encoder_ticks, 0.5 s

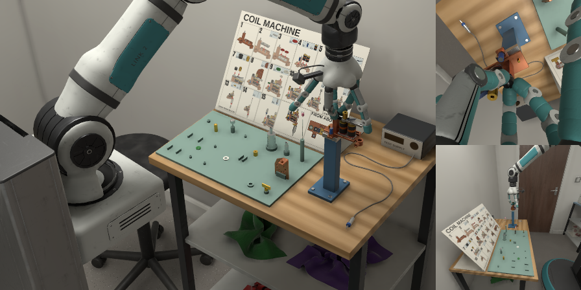R joints 11 42 83 0 55 -24, 671 -121 236, 1 0 -100, 98 22 1, 7, tips 0 -11 145, 97 -31 142, 8 8 146, -5 10 146, -89 -29 145. Torso joints 789. Base. Camera -444 -944 1162, 54 60 -59, 71 -70 -6
2177,2520,2992,2050,2674,1774,7,0,-11,145,97,-31,142,8,8,146,-5,10,146,-89,-29,145,789,0,0,2048

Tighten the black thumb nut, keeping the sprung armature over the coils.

2176,2520,2992,2051,2675,1775,12,0,-15,145,98,-31,142,10,11,146,-8,13,146,-92,-29,145,789,0,0,2048
